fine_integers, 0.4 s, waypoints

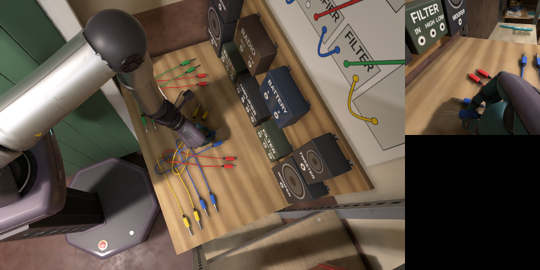R 567 -1 37, 64 4 -77, 6 -100 0, 1, tips 14 36 124, 16 59 126, 6 45 63, -10 42 56, -22 41 51. Base. Camera 404 -233 892, 15 27 -95, 92 -38 4
56745,-62,3728,-29331,-901,-10655,102,1434,3583,12443,1611,5886,12598,648,4483,6308,-971,4168,5630,-2182,4141,5146,0,0,0

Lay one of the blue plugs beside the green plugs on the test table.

56275,385,4068,-29148,-1667,-10575,0,1565,4641,12106,1767,4756,12266,645,4494,6309,-1071,4359,5544,-2179,4231,5053,2,16,1
